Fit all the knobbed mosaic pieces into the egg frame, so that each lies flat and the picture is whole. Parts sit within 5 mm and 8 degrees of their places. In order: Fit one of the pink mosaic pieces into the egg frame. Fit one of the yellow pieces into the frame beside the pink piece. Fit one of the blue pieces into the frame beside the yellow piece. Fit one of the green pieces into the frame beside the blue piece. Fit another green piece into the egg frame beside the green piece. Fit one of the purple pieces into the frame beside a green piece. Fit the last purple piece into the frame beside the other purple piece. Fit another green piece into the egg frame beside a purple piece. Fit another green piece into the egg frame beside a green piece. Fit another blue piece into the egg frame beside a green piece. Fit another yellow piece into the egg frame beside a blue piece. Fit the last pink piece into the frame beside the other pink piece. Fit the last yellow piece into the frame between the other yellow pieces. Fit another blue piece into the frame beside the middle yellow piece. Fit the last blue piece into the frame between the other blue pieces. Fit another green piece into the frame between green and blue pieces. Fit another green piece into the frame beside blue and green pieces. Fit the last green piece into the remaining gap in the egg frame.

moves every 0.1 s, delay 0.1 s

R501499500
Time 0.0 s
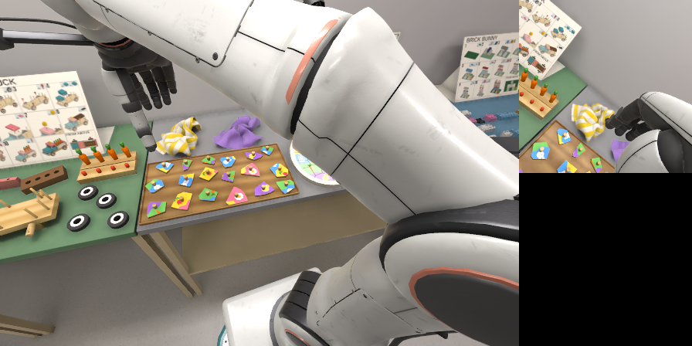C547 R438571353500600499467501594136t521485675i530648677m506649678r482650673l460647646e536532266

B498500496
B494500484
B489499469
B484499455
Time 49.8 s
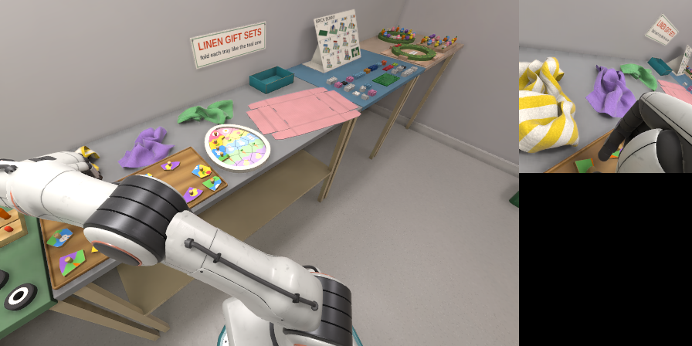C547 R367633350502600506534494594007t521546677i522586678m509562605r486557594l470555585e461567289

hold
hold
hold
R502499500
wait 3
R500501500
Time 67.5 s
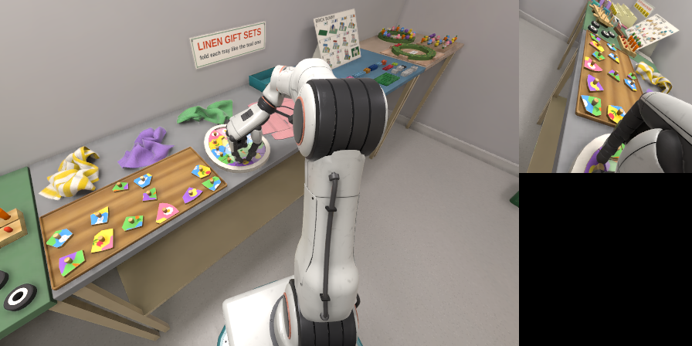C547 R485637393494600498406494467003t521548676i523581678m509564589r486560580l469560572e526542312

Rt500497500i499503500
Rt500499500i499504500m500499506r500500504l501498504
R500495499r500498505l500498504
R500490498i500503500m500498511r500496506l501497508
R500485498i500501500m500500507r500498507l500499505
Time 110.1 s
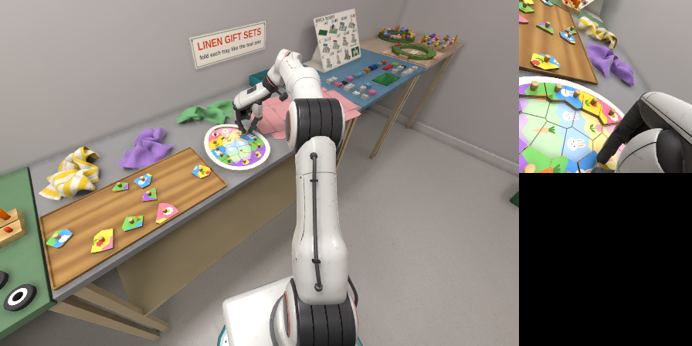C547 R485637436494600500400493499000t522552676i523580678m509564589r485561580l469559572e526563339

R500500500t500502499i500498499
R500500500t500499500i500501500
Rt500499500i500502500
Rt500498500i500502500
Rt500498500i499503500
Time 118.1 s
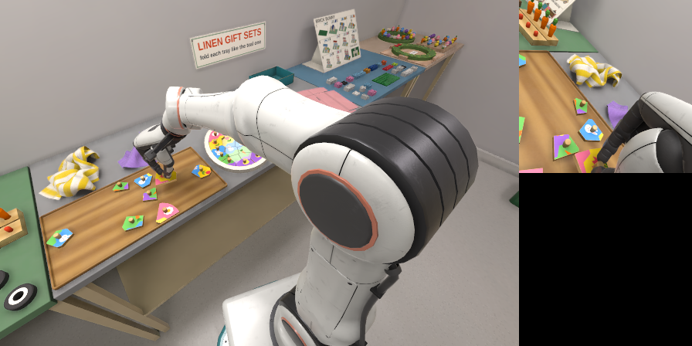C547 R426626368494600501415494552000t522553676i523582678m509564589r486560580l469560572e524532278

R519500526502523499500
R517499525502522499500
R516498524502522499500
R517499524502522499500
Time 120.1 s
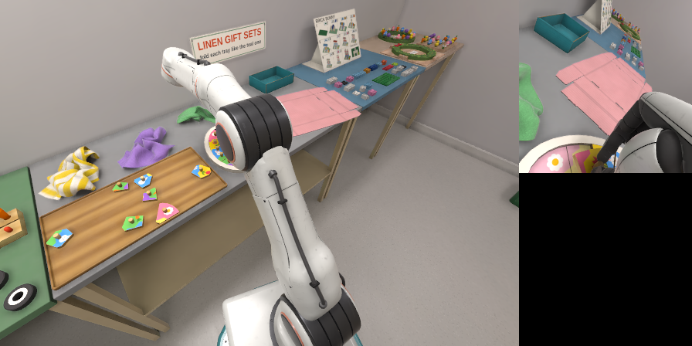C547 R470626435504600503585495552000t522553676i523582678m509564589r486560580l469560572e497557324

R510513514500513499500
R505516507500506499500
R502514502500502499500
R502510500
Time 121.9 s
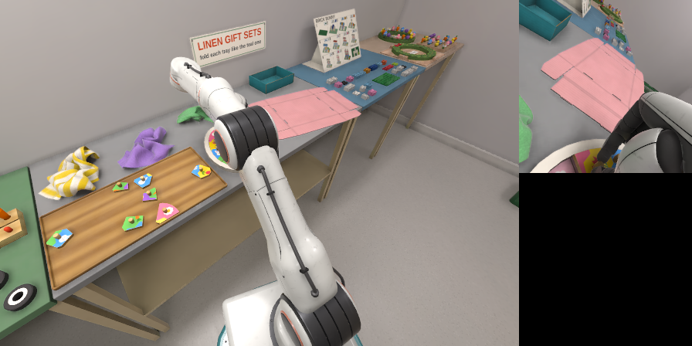C547 R473636439506600502590494543000t522553677i523581678m509564589r486561579l469560572e494564330

R502501500
R502500500
hold
hold
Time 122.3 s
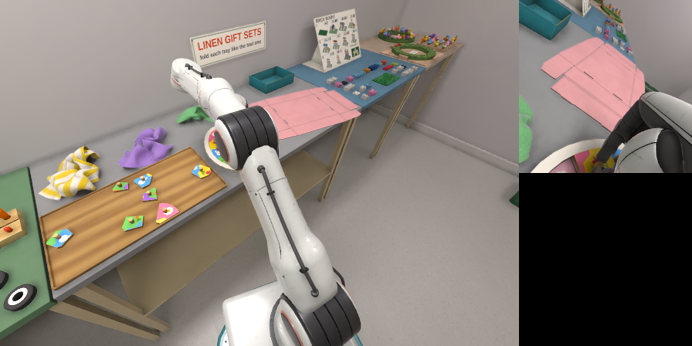C547 R473637440506600502590494543000t522553677i523581678m509564589r486561579l469560572e494564330

R501500500t500505499i500496499
R501501500500501500500t500501500i500500501
Rt500499500i500501500
Rt500498500i500501500
R501499499t500498500i500502499
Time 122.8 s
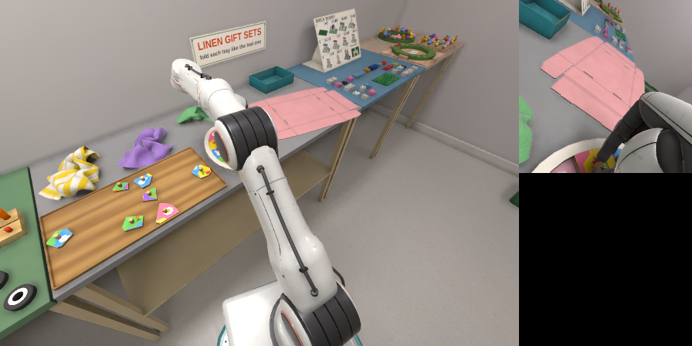C547 R473637440506600502590494542001t522551677i523583678m509564589r486561579l469560572e494564331

Rt501497500i500503500
Ri500503500
R501498499t500497500i499502500m500499506r500498505l501498504
R501495499l500499505
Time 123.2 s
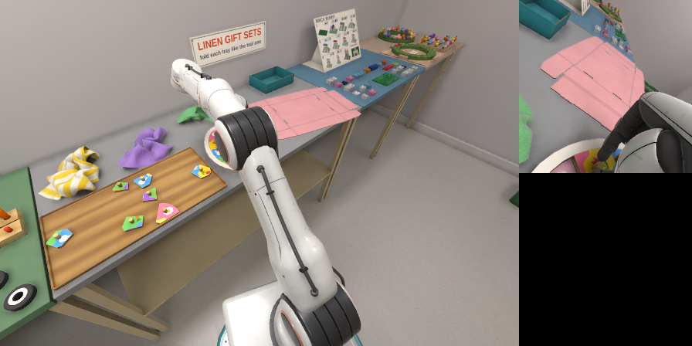C547 R473637440506600502590494542005t522548677i523586678m509564589r486561579l469560572e494564331

R501490499m500499511r500498510l500498505
R500485498r500498507l501497505
R499483495m499501506r500500505l501497505
R494485486500501501500m499500503r500500503l501500504
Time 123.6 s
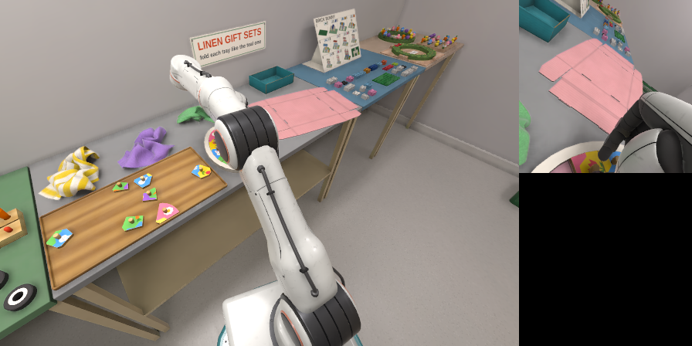C547 R473633439506600502590494542006t522547677i522586678m509562601r486557589l469556579e494563330

R489488475501502501500m499500503r500500503l501500502
R483493461501503500500l501500503
R479497451500503500500m500500503r500499502
R476499447499504500500
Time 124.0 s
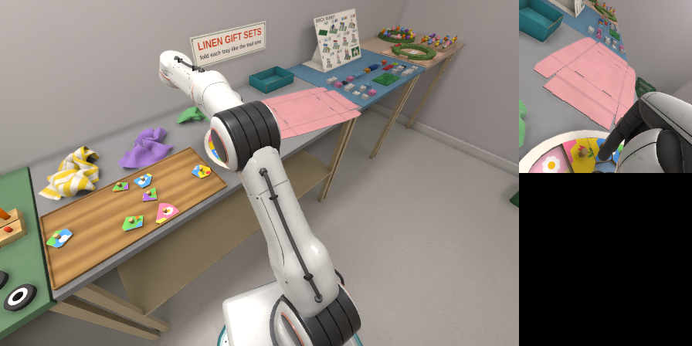C547 R467629426505600503592494539006t522547677i522586678m509562604r486557592l470556583e494555320

R475500445499504500500r500500501l500500501
R475500444499504500500
R475500443498504500500
R475500444498505500500
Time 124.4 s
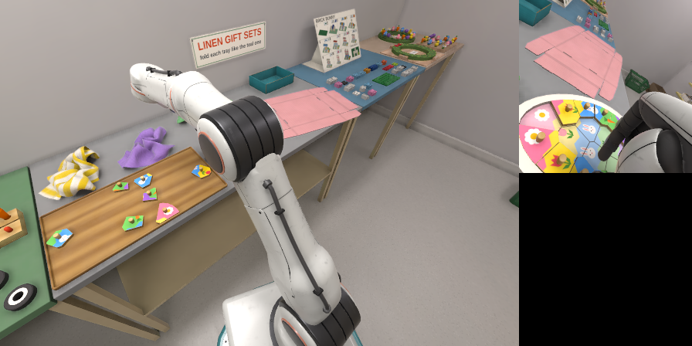C547 R457629403505600504594494534006t522547677i522586678m509562606r486557594l470556585e494548308

R475500445498505500500
R474500443498504500500
R475500444498504500500
R475500443498504500500
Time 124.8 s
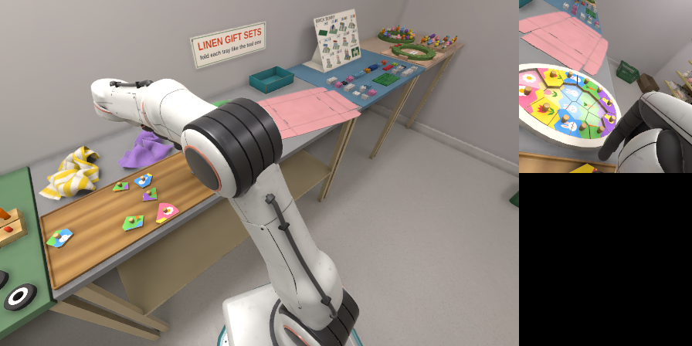C547 R446629379506600503596493528006t522547677i522586678m509562606r486557594l470556585e492545299

R475500443499504500500
R475500444499504501500
R476502446498504501500
R479505454498504500500
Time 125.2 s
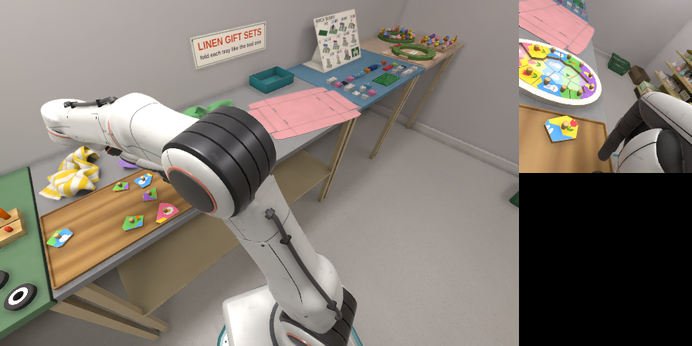C547 R435629354506600503597494522006t522547677i522586678m509562606r486557594l470556585e489544292

R483509462498503500500
R490509476498502501500
R495507488
R498504496
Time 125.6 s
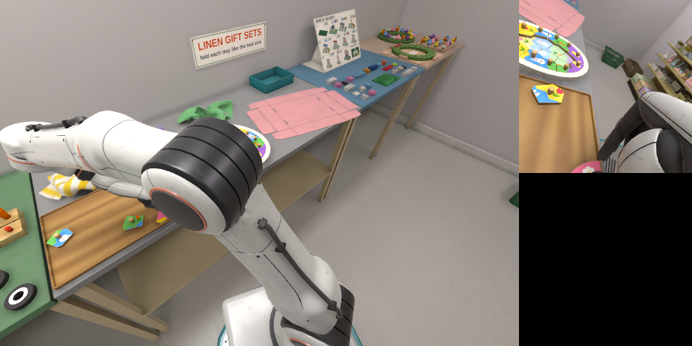C547 R429632340506600502598494519006t522547677i522586678m509562606r486557594l470556585e486545290

R500501499499500500500
hold
hold
R501501500
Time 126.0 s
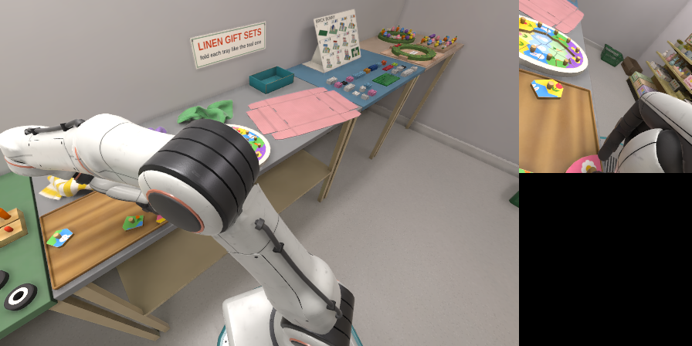C547 R429633340506600501598494519006t522547677i522586678m509562606r486557594l470556585e486545290

R501504500
R501507500
R501509500t500504499i500499500
R501508500t500506499i500496500
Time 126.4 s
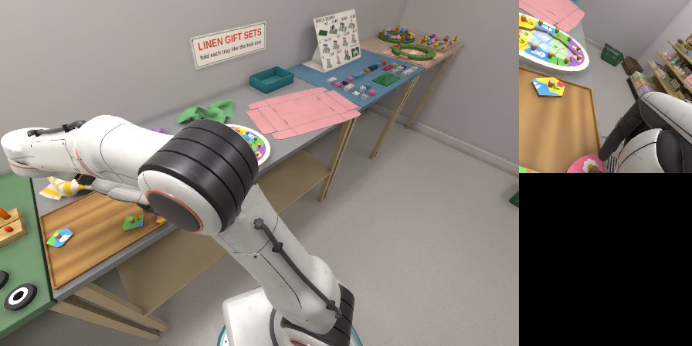C547 R428636340506600501598494519006t522547677i522586678m509562606r486557594l470556585e485546290

R501505499
R501502499t499504500i500496500
Rt499498500i500496500
R501500500t500500499i500499500
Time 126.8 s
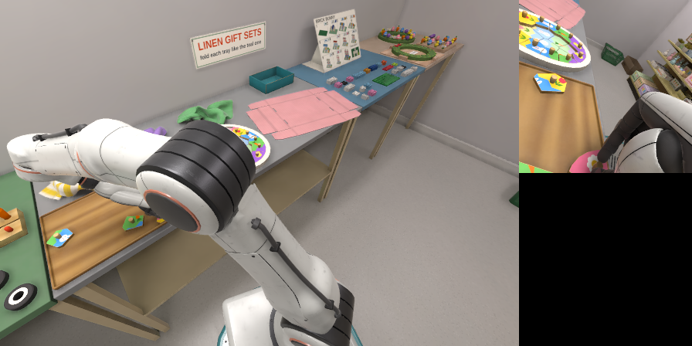C547 R428638340506600501598494519000t521552677i522583678m509562606r486557594l470556585e485546290

Rt501504498i501496498m500500497r500500498l501500498
Rt501510497i501493497m500499495r500500496l501501496
R501498500r500500496
R501493500m500500495r500500496l501501496
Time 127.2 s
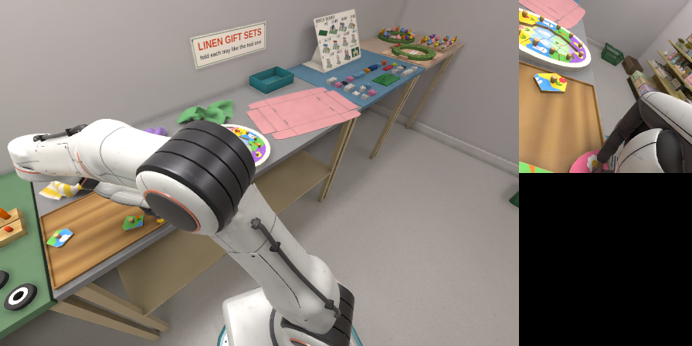C547 R428638340506600501598494519000t522552676i523581677m509562602r486557590l470556581e485546290

R501487500i501493498m500500495r500500496l501501497
R502480502r500500496l501501497
R504476507500499500500m500500496r500501496l500500497
R508478519500496500500t501508498m500500496r500501496l500500497
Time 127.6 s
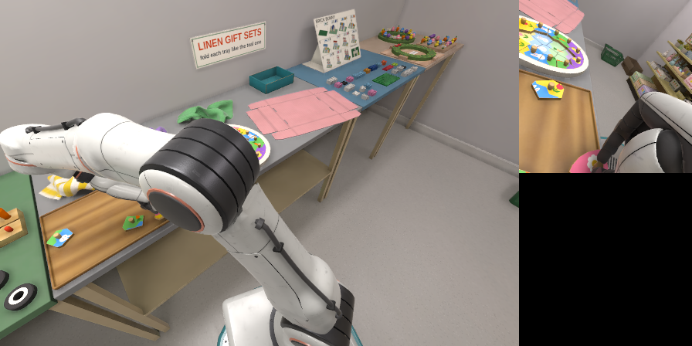C547 R429630341506600501598494519000t521552676i523581677m509562597r486557586l470557577e487545290

R512484531500494500500m500500496r500501496l500501497
R515492542500493500500m500500496r499501496l500501497
R517497550501491500500m500500496
R519499554501490500500m500501497r499502498l500501498
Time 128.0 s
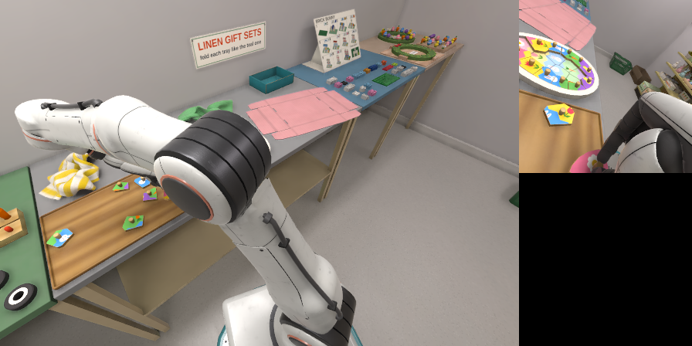C547 R434626359506600501595494530000t522553676i523581678m509562592r486558581l469558574e490544294

R520499554501490500500
R520499554502490500500m500501498r500502499l500501499
R519499555502490500500
R518499554502490500500
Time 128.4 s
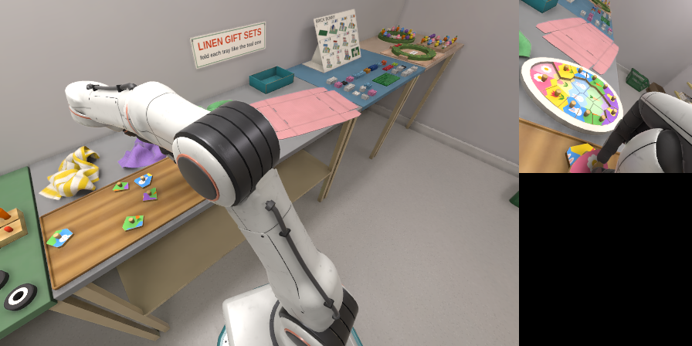C547 R442626383506600501590494544000t522553676i523581678m509564589r486560580l469559572e492545300

R519499555502490500500
R519499554502490500500
R520498555502489501500
R520498555502489501500
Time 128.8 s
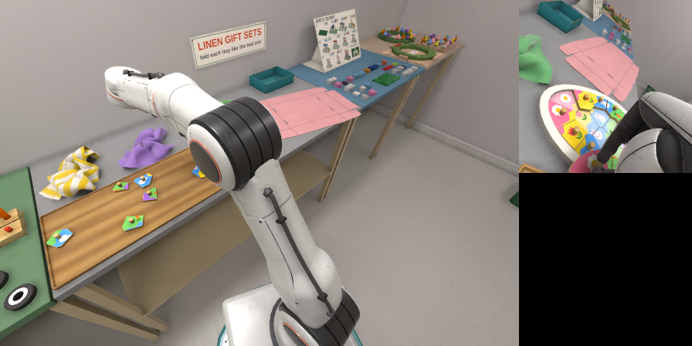C547 R450626407505600502582494557000t522553676i523581678m509564589r486560580l469560572e493548309

R519498553502490500500
R518499553502490500500
R518500553502491501500
R516503546502492501500
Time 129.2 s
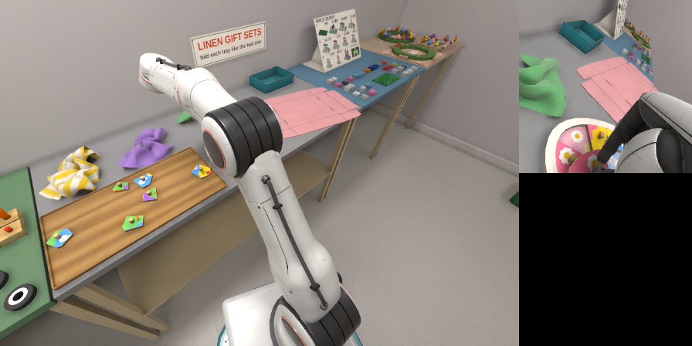C547 R457626430505600502573495569000t522553676i523581678m509564589r486560580l469560572e494554319

R513506538502493501500
R508511523502495501500
R504514511
R501514503
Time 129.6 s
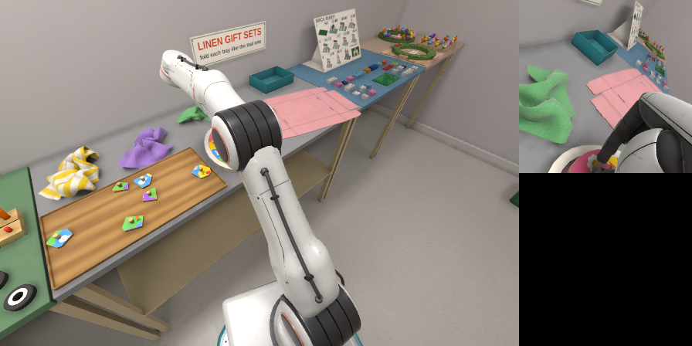C547 R461631442504600503567495574000t522553676i523581678m509564589r486560580l469560572e495558325

R500510500
R500504499
hold
hold
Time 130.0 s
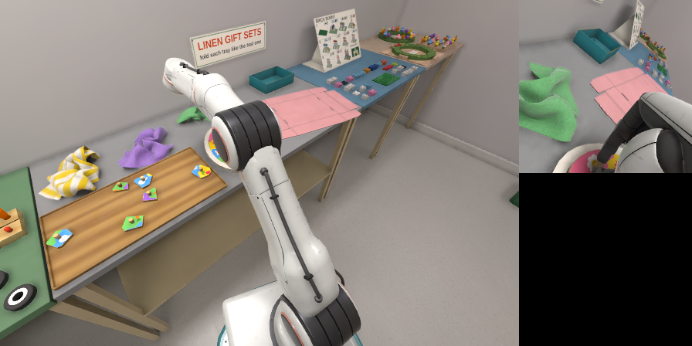C547 R460634442504600504567494574000t522553676i523581678m509564589r486560580l469560572e495558325

hold
Rt502508498r499501499
R501500498500499500500
hold
hold
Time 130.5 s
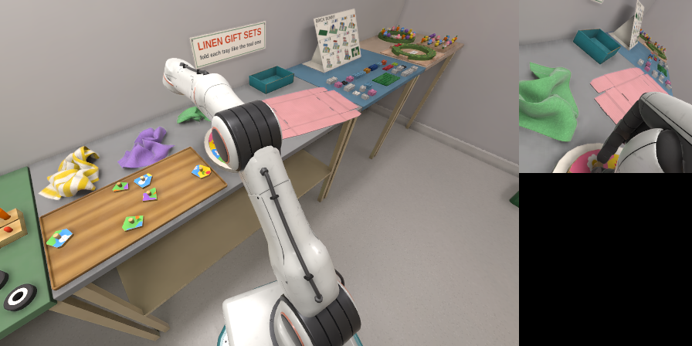C547 R460634442504600504567494574000t522553676i523581678m509564589r485561579l469560572e495558324

R501501499
R501504499
R501505499
R501503500
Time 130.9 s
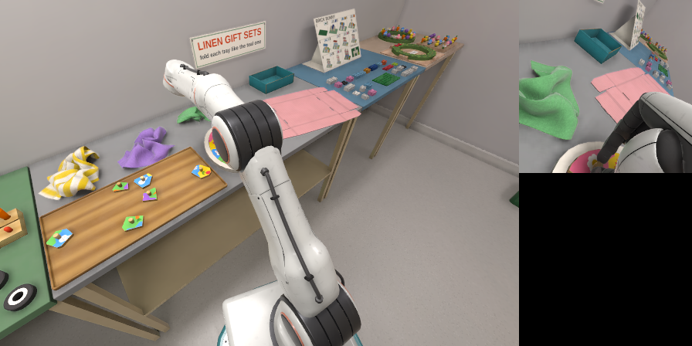C547 R460636442504600504567494574000t522553676i523581678m509564589r485561579l469560572e495558324

R500502500
R501501499
R501500499
hold
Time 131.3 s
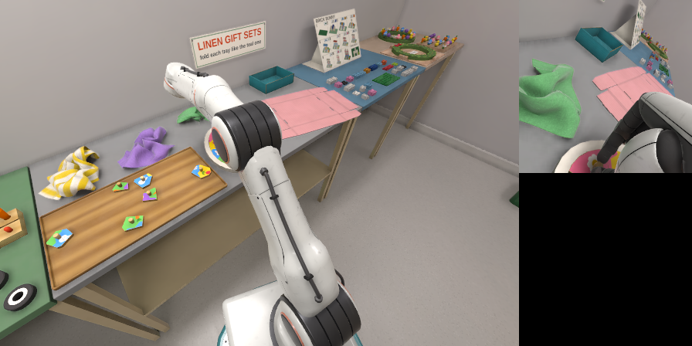C547 R460637442504600504567494574000t522553676i523581678m509564589r485561579l469560572e495558325

hold
hold
R501500499500499500500t501504499i501497499
R500501499500498500500t501500500i500499500
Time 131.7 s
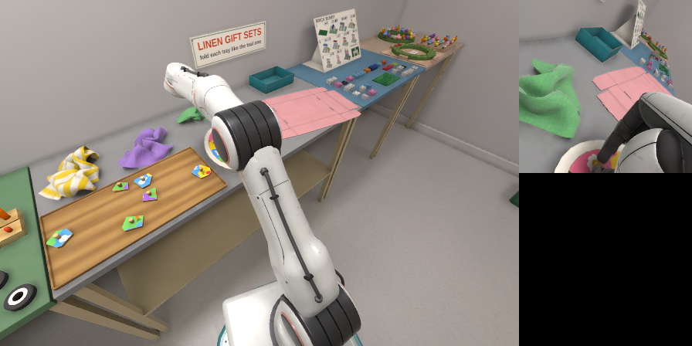C547 R460637442504600504567494574000t522553676i523581678m509564589r485561579l469560572e495558325

Rt500499500i500501500
Rt500498500i500501500
R501499499t500497500i500502500
Rt500497500i499503500
